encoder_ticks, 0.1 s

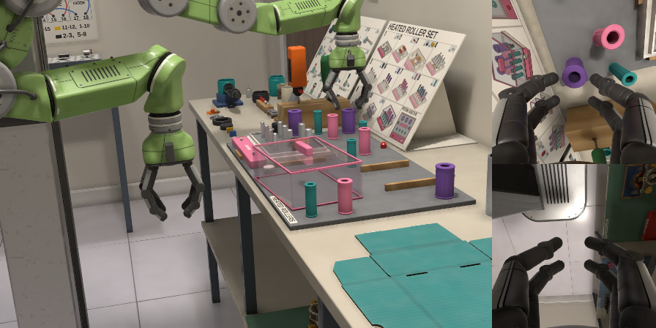R joints -23 -64 19 137 37 -113 62, 140 -174 813, 0 0 -100, 100 -3 0, 29, tips 19 -22 147, 18 22 146, -18 22 147, -18 -22 146. L joints 10 41 18 36 141 117 115, 653 299 866, 0 0 -100, -96 26 0, 41, tips 18 28 146, 18 -28 146, -18 -28 147, -18 29 147. Torso joints 720. Base. Camera 51 -1343 1245, 18 94 -29, 98 -21 -6
1782,1323,2262,3611,2466,763,2755,29,19,-22,147,18,22,146,-18,22,147,-18,-22,146,2163,2518,2255,2456,3649,3383,3358,41,18,28,146,18,-28,146,-18,-28,147,-18,29,147,720,0,0,2048

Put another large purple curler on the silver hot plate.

1782,1323,2262,3611,2466,763,2755,29,19,-22,147,18,22,147,-18,23,146,-18,-22,146,2164,2520,2239,2456,3661,3360,3370,33,18,23,146,18,-23,146,-18,-22,147,-18,24,147,720,0,0,2048
